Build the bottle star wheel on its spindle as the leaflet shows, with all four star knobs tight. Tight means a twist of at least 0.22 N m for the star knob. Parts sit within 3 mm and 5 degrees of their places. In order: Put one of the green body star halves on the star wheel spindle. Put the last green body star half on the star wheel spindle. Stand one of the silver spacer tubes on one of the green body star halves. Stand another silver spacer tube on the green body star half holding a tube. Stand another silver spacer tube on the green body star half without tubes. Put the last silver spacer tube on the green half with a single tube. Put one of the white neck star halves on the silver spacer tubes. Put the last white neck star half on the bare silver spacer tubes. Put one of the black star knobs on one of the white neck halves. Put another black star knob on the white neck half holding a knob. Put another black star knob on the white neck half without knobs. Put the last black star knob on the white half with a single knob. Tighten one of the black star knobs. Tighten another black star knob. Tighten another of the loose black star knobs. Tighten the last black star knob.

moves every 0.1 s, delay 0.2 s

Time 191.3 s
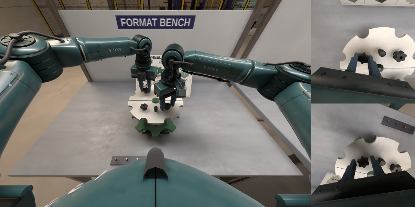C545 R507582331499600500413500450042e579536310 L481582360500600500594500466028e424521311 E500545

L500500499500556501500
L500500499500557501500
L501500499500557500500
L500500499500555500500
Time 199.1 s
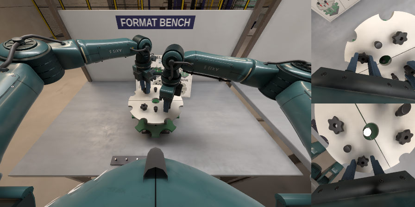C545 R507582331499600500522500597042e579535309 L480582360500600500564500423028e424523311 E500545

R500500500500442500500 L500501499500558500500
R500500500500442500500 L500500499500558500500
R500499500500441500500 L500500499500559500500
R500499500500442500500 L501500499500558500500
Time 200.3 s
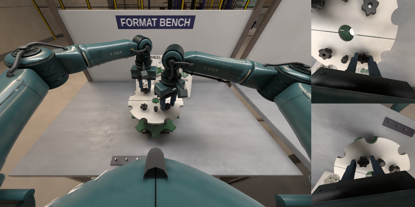C545 R507582331499600501421500439042e579536309 L480582360499600500402499518028e424527312 E500545

R500499499500497500500 L500500499500503500500
hold
R500500500500500500460 L500500499500500500515
R500500500500500500460 L500500499500500500514
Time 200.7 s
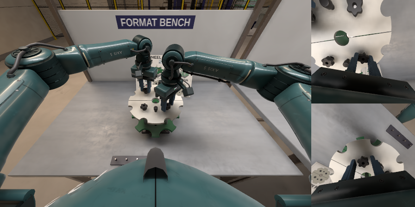C545 R507582331499600500433500426042e579537309 L480582360499600500406499535028e424528312 E500545

R500500500500500500461
L500500500
hold
hold
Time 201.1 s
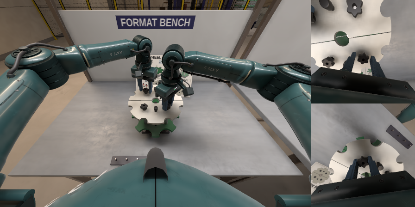C545 R507582331499600501433500426028e579537310 L481582360499600500407499536042e423528312 E500545

R500500500500513500500 L500500500500487500500
R500500500500535500500 L500500500500465500500
R500500500500552500500e500497501 L500500500500448500500
R500500500500558500500 L500500500500442500500
R500500500500559500500 L500500500500441500500
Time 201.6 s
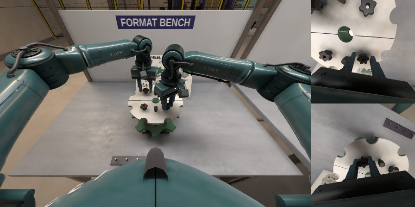C545 R507582331499600501413499451028e579537310 L481583360499600500400499505042e424528312 E500545

R500500500500557500500 L500500500500442500500e500494499
R500500500500557500500 L500500500500443500500
R501500500500558500500 L500500501500443500500
R501500500500558500500 L500500500500442500500
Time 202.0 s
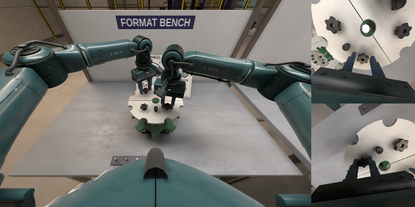C545 R506582331499600501405499531028e579536310 L480583360499600500430499429042e424526312 E500545

R501500500500558500500 L500500500501442500500
R501500500500558500500 L501500500501442500500
R501500500500559500500e502496499 L500500500500442500500
R501500500500559500500 L500500500500442500500
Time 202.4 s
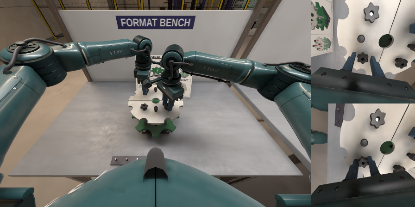C545 R506582331499600501459499591028e579536310 L481583360499600500505500400042e424525312 E500545

R501500499500558500500 L500500500500442500500e501493499
R501500499500557500500 L501499500500442500500
R501500499500557500500 L501499500500442500500
R501500499500558500500 L501500499500443500500
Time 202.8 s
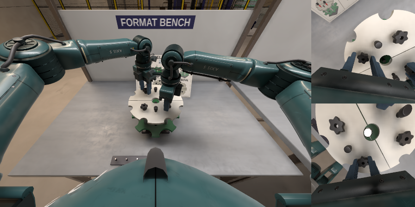C545 R506582331499600501541500591028e579535309 L480583360499600500578500438042e424523311 E500545

R501500499500559500500 L500500499500442500500
R501500499500558500500 L500500500500442500500
R501500499500558500500 L500500500500442500500
R501500499500559500500 L500500500500441500500
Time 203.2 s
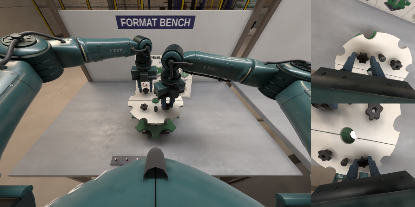C545 R506582331499600500595500532028e579535310 L481583360500600499599501515042e425521311 E500545

R501500499500559500500 L500499500500441500500
R500500499500559500500 L500499499500442500500
R500500499500558500500 L500500499500442501500e504490498
R500500499500552500500 L500500500500448500500
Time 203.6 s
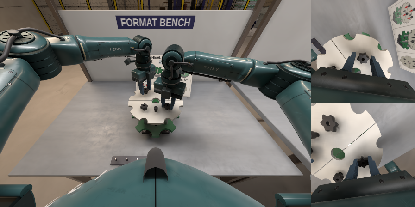C545 R507582331499600500587501450028e579535309 L481583360500600500555500584042e425520311 E500545

R500500499500542500500 L500499500500458500500
R500500499500528500500 L500500500500472500500
R500500499500513500500 L500500500500487500500
L500500500
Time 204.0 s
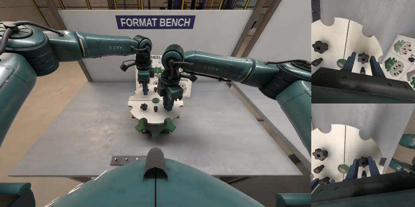C545 R507582331499600500536501407028e579535309 L480583360499600500490500599042e426516310 E500545

hold
hold
R500500499500500500514 L500500500500500500460
L500500500500500500460
L500500500500500500463
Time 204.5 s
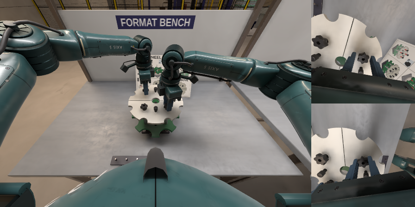C545 R507582331499600500530501404028e579535309 L481583360499600500483500599042e426516310 E500545

hold
hold
hold
R500500500500487500500 L500500499500513500500
R500500500500465500500 L500500499500535500500
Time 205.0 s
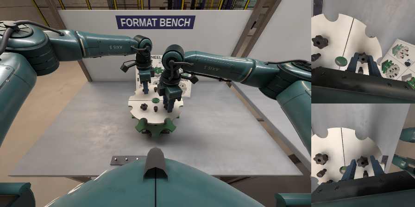C545 R507582331499600500529501404042e579535309 L481583360499600500483500599029e426516310 E500545

R500500500500448500500e499497500 L500500499500552500500
R500500500500443500500 L500500499500557500500
R500499500501442500500 L500500499500558500500
R500499500501442500500 L500500499500559500500
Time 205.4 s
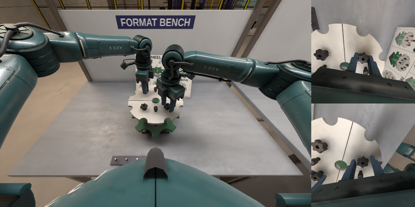C545 R507582331499600500566501425042e579534309 L481582360499600500525500597029e426517310 E500545

R500500500500442500500 L500500499500559500500
R500500500500442500500 L500500499500558500500
R500500500500442500500 L500500499500558500500
R500500499500442500500 L500500499500558500500e501502502
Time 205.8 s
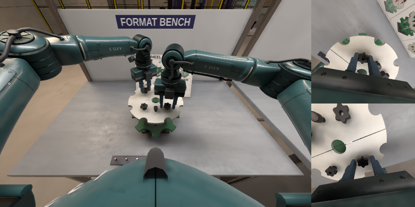C545 R507581331499600501600501499042e579534309 L480582360499600500589501546029e425520311 E500545

R500500499500442500500 L500500499500558500500
R500500500500442500500 L500500499500559500500
R500500500500443500500 L500500499500558500500
R500500500500443500500 L500500499500558500500
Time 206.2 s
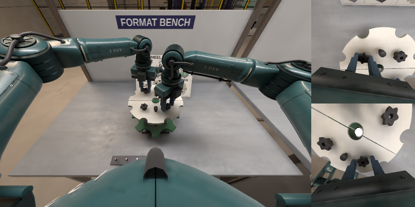C545 R507582331499600501568500574042e579535309 L480583360499600500594500466028e424522311 E500545

R500500500500442500500 L500500499500558500500
R500500500500441500500 L500500499500558500500
R500499500500442500500 L500500499500558500500
R500499499500443500500 L501500499500558500500
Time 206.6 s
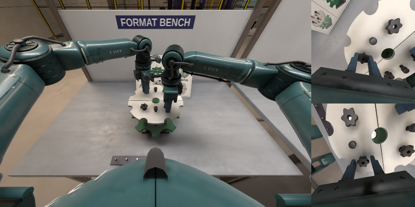C545 R507582331499600500491500600042e579536309 L480583360499600500537500407028e424524311 E500545

R500500499500443500500 L501500499500558500500
R500500500500442500500 L501500499500558500500
R500500500500441500500 L500500499500558500500
R500500500500442500500 L500500499500558500500e500499500
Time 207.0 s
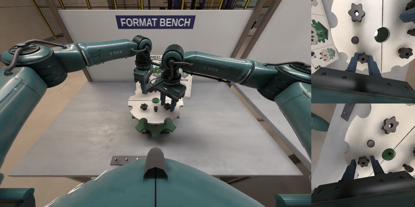C545 R507582331499600500421499561042e579536309 L481583360499600500457499410028e424526312 E500545

R500500499500441500500 L500500499500559500500
R500500500500441500500 L501500499500559500500
R500500500500448500500 L500500499500552500500
R500500500500458500500 L500500499500543500500
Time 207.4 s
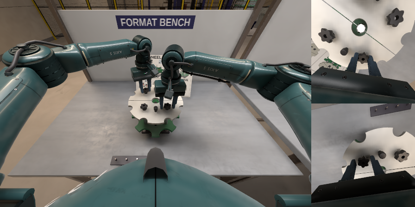C545 R507582331499600501402499481042e579536310 L480583360499600500404499472028e424526312 E500545

R500500499500473500500 L500500499500528500500
R500500499500487500500 L500500499500513500500
hold
hold
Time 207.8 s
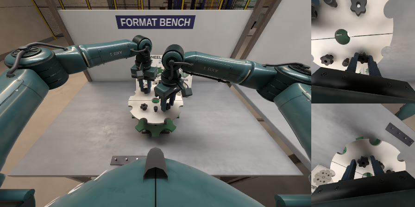C545 R507582331499600501430500428042e579537309 L480583360499600500405499532028e423528312 E500545

R500499500500500500460 L500500499500500500515
R500499500500500500460 L500500499500500500514
R500500500500500500463
L500500500
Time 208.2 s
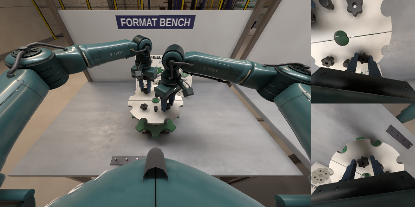C545 R507582331499600500433500426037e579537309 L480583360499600500406499535028e424528312 E500545

hold
hold
R500500500500513500500e500496501 L500500500500487500500
R500500500500535500500 L500500500500465500500
R500500500500551500500 L500500500500449500500
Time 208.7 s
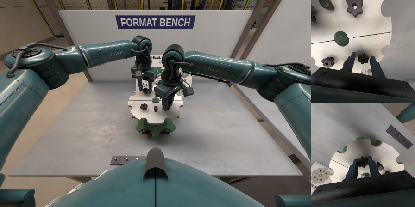C545 R507582331499600500433500426028e579537310 L481583360499600500406499535042e423528312 E500545

R500500500500557500500 L500500500500443500500
R500500500500559500500 L500500500500441500500
R500500500500559500500 L500500500500441500500
R500500500500558500500 L500500500500443500500
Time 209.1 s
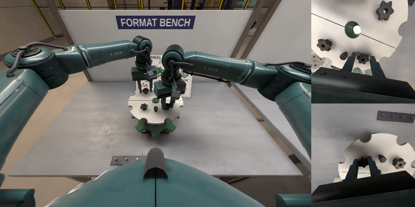C545 R507582331499600501402499479028e579536310 L481583360499600500403499474042e424527312 E500545

R501500500500558500500 L500500501500442500500
R501500500500557500500 L500500500500442500500e500494499
R501500500500558500500 L500500500500442500500
R501500500500559500500 L501499500500442500500
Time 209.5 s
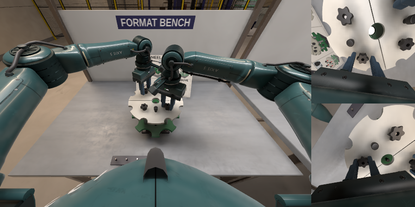C545 R506582331499600501420499559028e579536310 L481583360499600499455499411042e424527312 E500545

R501500500500559500500e500497500 L501499500500442500500
R501500500500558500500 L500500500500442500500
R501500499500559500500 L500500500500441500500
R501500499500558500500 L500500500500442500500
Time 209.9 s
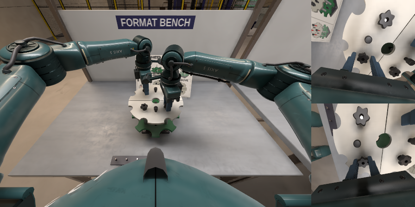C545 R506582331499600501489499599028e579536310 L481583360500600500535500406042e424524311 E500545

R501500499500558500500 L500500500500442501500
R501500499500558500500 L500500499500443501500
R501500499500557500500 L501499499500443500500
R501500499500557500500e502497499 L501499500500442500500e502492498
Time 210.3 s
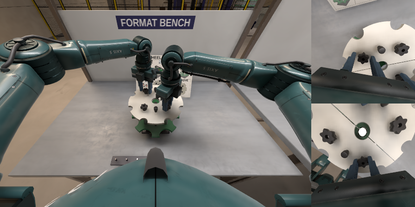C545 R506582331499600501567500574028e579536310 L480583360499600499594501465042e424523311 E500545

R501500499500558500500 L500500500500442500500
R501500499500559500500 L500500500500442500500
R501500499500559500500 L500500499500441500500
R500500499500558500500 L500500500500442501500
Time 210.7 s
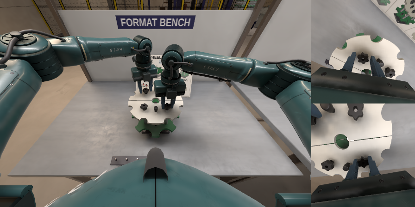C545 R506582331499600500600501501028e579535310 L481583360499600499590501545042e425520311 E500545

R500500499500559500500 L500499500500441500500
R500500499500553500500 L500499500500447500500
R500500499500542500500 L499500500500458500500
R500500499500528500500 L500500499500472500500
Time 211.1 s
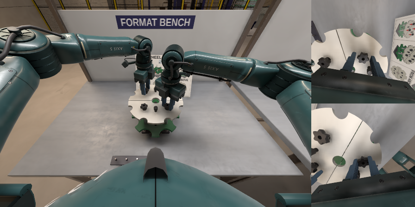C545 R507582331499600500567501426028e579534309 L481583360499600499526501597042e426518310 E500545

R500500499500513500500 L500500500500487500500
L500500500
hold
hold
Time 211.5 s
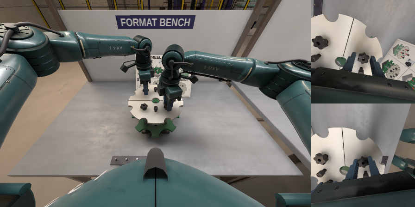C545 R507582331499600500530501405028e579534309 L480583360499600499483500599042e426517310 E500545

R500500499500500500514 L500500500500500500460
L500500500500500500460
L500500500500500500460
L500500500500500500467
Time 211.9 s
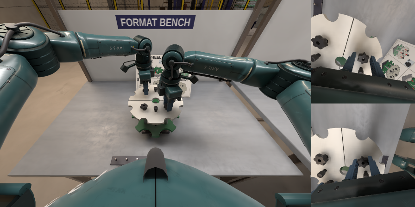C545 R507582331499600500529501404035e579534309 L481583360499600499483501599037e426517310 E500545

hold
hold
R500500500500487500500 L500500499500513500500
R500500500500465500500 L500500499500535500500
R500500500500449500500 L500500499500551500500
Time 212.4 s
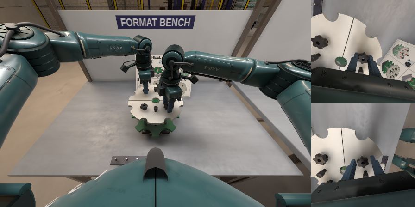C545 R507582331499600500530501404042e579534309 L481583360499600499483500599029e426517310 E500545

R500500500500443500500 L500500499500557500500
R500500500500442500500 L500500499500558500500
R500500500500442500500 L500500499500559500500
R500500500501442500500 L500500499500559500500
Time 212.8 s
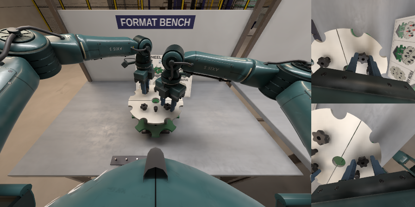C545 R507582331499600500580501440042e579535309 L480583360499600500544501590029e425519311 E500545

R500500500501442500500 L500500499500558500500e500502501
R500500499500441500500 L500500499500558500500
R499500499500441500500 L500500499500558500500
R499500500500442500500 L500500499500559500500
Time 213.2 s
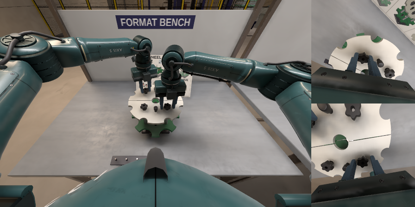C545 R507582331499600501598500519042e579535309 L480583360499600500596501527029e425521311 E500545

R500499500500442500500 L500500499500559500500
R500499500500442500500e501497500 L500500499500558500500
R500500500500442500500 L500500499500558500500
R500500500500441500500 L500500499500559500500
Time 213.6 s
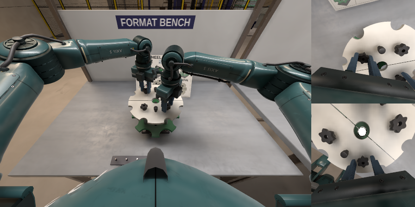C545 R507582331499600501552500586042e579536309 L480583360499600500585501447029e424523311 E500545

R500500499500442500500 L500500499500559500500
R500499500500442500500 L500500499500559500500
R500500500500442500500 L500500499500558500500
R500500500500442500500 L500500499500557500500
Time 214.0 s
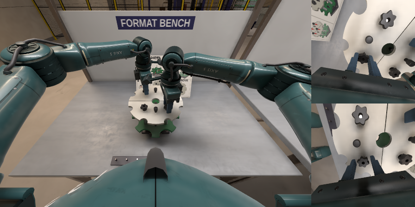C545 R506583331499600501471499596042e579536309 L480584360499600500517500402029e424525311 E500545

R500500499500442500500 L501500499500558500500
R500500499500441500500 L500500499500559500500
R500500500500441500500 L500500499500559500500
R500500500500442500500 L500500499500558500500
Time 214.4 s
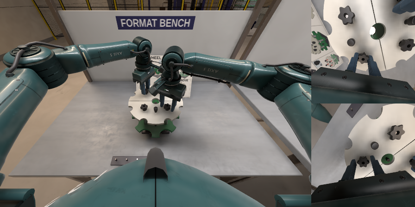C545 R507583331499600501410499543042e579537309 L480584360500600500439500421029e423527312 E500545

R500500500500442500500 L500500499500558500500
R500500499500448500500 L500500499500553500500
R500500500501458500500 L500500499500542500500
R500500500501472500500 L500500499500528500500
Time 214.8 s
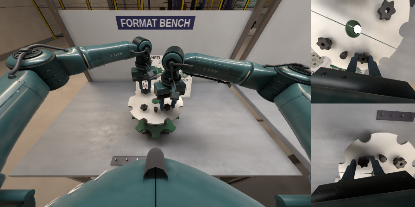C545 R507583331499600500408499461042e579537309 L480584360500600500400500492029e423529312 E500545

R500500500500487499500 L500500499500513500500
hold
hold
R500499499500501500460 L500500499500500500515
